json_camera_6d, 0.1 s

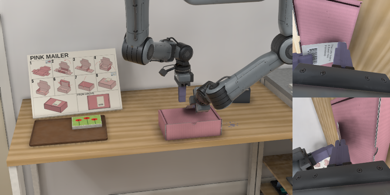R 207 31 1839, -10 23 97, 11 97 -22, 0. L 154 6 1906, 2 93 37, -15 -36 92, 0. Base. Camera 1585, -2 -93 -37
{"right": {"position": [0.207, 0.031, 1.839], "rotation": [0.989, -0.081, 0.127, 0.108, 0.969, -0.222], "gripper": 0.000}, "left": {"position": [0.154, 0.006, 1.906], "rotation": [-0.988, 0.078, -0.133, -0.152, -0.364, 0.919], "gripper": 0.000}, "base": [0.000, 0.000, 0.000]}

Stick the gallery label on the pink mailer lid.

{"right": {"position": [0.209, 0.054, 1.837], "rotation": [0.989, -0.081, 0.127, 0.108, 0.969, -0.223], "gripper": 0.000}, "left": {"position": [0.181, 0.015, 1.915], "rotation": [-0.989, 0.075, -0.126, -0.145, -0.365, 0.920], "gripper": 0.000}, "base": [0.000, 0.000, 0.000]}
